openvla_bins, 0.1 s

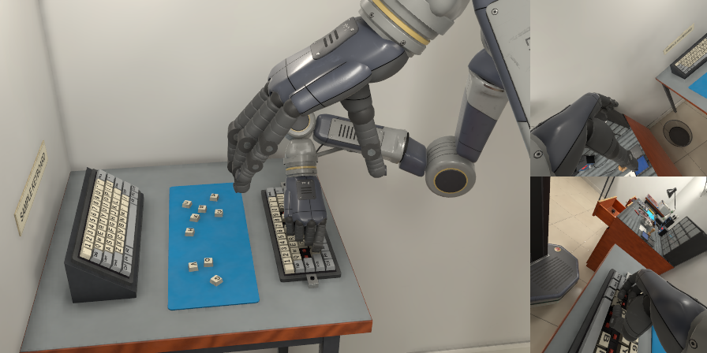R 91 133 1187, 1 85 52, 10 52 -85, 5, tips 17 33 107, 18 59 108, 6 45 63, -10 43 55, -22 42 51. L 40 -10 544, 0 85 52, 100 -1 1, 96, tips 15 12 123, 21 -106 124, 4 -106 125, -13 -107 122, -28 -104 102. Base. Camera 750, 0 -85 -52

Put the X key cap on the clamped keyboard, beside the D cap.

128 128 128 128 128 128 16 127 126 128 128 130 128 128 128 128 128 128 128 128 128 128 128 128 128 128 128 128 255 128 128 128 128 128 128 128 128 128 128 128 128 128 128 128 128 128 128
